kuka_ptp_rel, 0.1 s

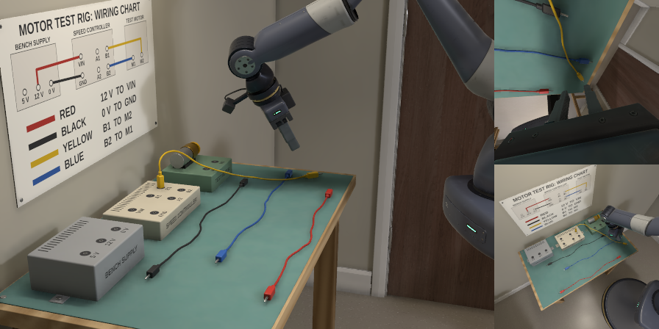R joints 18 49 69 -19 86 -17, 468 -209 101, -46 -19 -87, 11 -98 15, 31. Torso joints 463. Base. Camera 730 1176 524, -11 -94 -32, -99 12 -1

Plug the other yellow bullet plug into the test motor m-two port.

PTP_REL {A1 0.59, A2 1.75, A3 0.54, A4 -1.72, A5 0.78, A6 -3.18}
